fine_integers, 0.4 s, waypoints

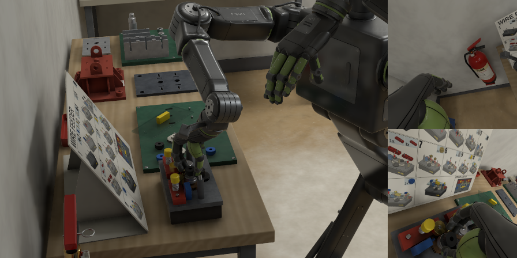R 469 -83 969, -1 0 -100, 21 -98 0, 29, tips 15 25 124, 24 69 125, 7 69 125, -10 40 63, -22 39 56. L 403 212 1278, 0 0 -100, -100 0 0, 96, tips 15 12 123, 21 -106 124, 4 -106 125, -13 -107 122, -28 -104 102. Base. Camera 1109 1028 1766, -45 -76 -47, -85 53 -4
46889,-8290,96921,-31237,-3256,97,2907,1498,2492,12409,2363,6867,12490,673,6932,12535,-979,4016,6301,-2153,3941,5601,40292,21242,127823,22216,-22172,-10,9600,1504,1199,12309,2109,-10564,12424,398,-10618,12530,-1254,-10690,12154,-2814,-10437,10222,0,0,0

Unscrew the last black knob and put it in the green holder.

46864,-8449,96888,-29326,11082,107,2921,1513,2498,12412,2360,6833,12488,664,6935,12538,-979,3978,6576,-2166,3937,5890,40315,21184,127820,22214,-22174,-12,9600,1504,1199,12309,2109,-10564,12424,398,-10618,12530,-1254,-10690,12154,-2814,-10437,10222,1,-2,0
